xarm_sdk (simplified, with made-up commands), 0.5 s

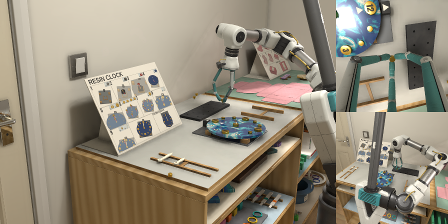R 554 -11 942, 15 1 -99, 82 -56 12, 11, tips 0 -11 199, 11 7 199, -10 6 199. Base. Camera -316 1467 1418, 60 -74 -30, -78 -63 0
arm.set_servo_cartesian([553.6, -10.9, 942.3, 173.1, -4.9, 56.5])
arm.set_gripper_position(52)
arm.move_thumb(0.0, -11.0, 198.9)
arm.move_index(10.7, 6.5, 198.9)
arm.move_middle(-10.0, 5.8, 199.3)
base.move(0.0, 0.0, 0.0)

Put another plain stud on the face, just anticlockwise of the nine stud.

arm.set_servo_cartesian([453.5, 92.1, 942.0, 174.3, -4.5, 56.4])
arm.set_gripper_position(0)
arm.move_thumb(0.0, -1.6, 195.8)
arm.move_index(-3.0, -1.3, 193.2)
arm.move_middle(3.4, -2.0, 193.9)
base.move(0.0, 0.1, 0.0)
